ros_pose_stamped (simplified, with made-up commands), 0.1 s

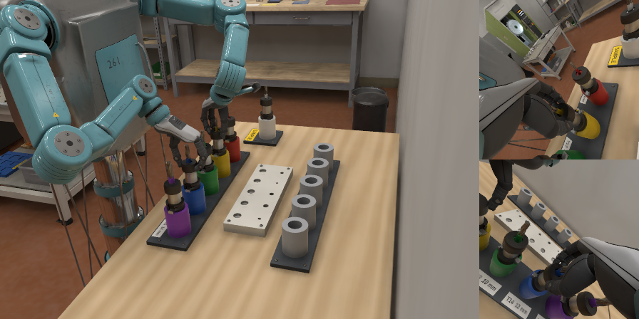R 324 -94 154, 0 1 -100, 100 1 0, 34, tips 16 22 124, 24 70 126, 6 70 126. L 323 105 154, 0 0 -100, 85 -53 0, 33, tips 16 -22 124, 24 -70 125, 7 -71 125. Base. Camera 805 -1007 702, -31 83 -47, 95 32 -6
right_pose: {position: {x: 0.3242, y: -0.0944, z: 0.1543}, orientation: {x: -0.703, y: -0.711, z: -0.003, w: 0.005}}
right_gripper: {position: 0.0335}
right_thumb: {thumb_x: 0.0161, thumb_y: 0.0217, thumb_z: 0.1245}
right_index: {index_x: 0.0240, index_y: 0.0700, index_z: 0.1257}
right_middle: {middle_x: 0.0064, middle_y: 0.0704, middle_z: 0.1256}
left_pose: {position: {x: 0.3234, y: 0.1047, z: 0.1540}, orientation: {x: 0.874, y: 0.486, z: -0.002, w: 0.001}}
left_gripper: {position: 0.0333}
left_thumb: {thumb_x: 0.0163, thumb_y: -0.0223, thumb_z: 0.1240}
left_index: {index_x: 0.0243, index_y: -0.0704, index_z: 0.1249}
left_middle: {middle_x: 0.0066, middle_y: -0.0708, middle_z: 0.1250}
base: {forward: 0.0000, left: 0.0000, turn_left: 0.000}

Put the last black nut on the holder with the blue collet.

right_pose: {position: {x: 0.3238, y: -0.0956, z: 0.1534}, orientation: {x: -0.762, y: -0.647, z: 0.000, w: 0.000}}
right_gripper: {position: 0.0211}
right_thumb: {thumb_x: 0.0162, thumb_y: 0.0215, thumb_z: 0.1245}
right_index: {index_x: 0.0239, index_y: 0.0710, index_z: 0.1256}
right_middle: {middle_x: 0.0075, middle_y: 0.0709, middle_z: 0.1256}
left_pose: {position: {x: 0.3233, y: 0.1049, z: 0.1531}, orientation: {x: 0.912, y: 0.411, z: 0.002, w: -0.001}}
left_gripper: {position: 0.0210}
left_thumb: {thumb_x: 0.0152, thumb_y: -0.0218, thumb_z: 0.1240}
left_index: {index_x: 0.0238, index_y: -0.0709, index_z: 0.1249}
left_middle: {middle_x: 0.0066, middle_y: -0.0718, middle_z: 0.1250}
base: {forward: 0.0001, left: 0.0001, turn_left: 0.000}
